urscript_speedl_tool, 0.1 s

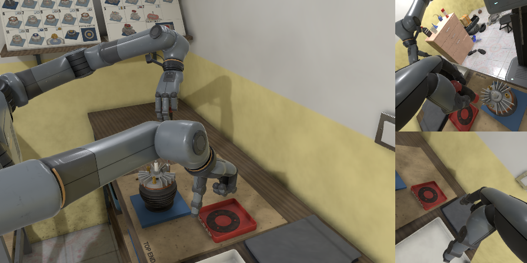R 29 455 599, 0 100 0, 68 0 73, 71, tips 17 -13 122, 29 105 124, 6 43 74, -13 40 66. L -104 387 931, 0 100 0, 14 0 99, 23, tips 17 -28 123, 25 -68 124, 6 -68 124, -13 -42 57. Base. Camera 738, -1 43 90, 100 2 0

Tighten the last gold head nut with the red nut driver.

speedl(in_tool([0.000, 0.000, 0.000, 0.00, 0.00, 0.00]), a=5) # right
rq_move(67) # right
set_thumb([0.000, 0.000, 0.000]) # right
set_index([0.000, 0.000, 0.000]) # right
set_middle([0.000, 0.000, 0.000]) # right
set_ring([0.000, 0.000, 0.000]) # right
speedl(in_tool([0.003, -0.001, 0.001, 0.00, 0.00, 0.00]), a=5) # left
rq_move(233) # left
set_thumb([0.001, 0.010, 0.007]) # left
set_index([0.003, -0.010, 0.006]) # left
set_middle([0.000, 0.000, 0.000]) # left
set_ring([0.000, 0.000, 0.000]) # left
set_base([0.000, 0.000, 0.00])
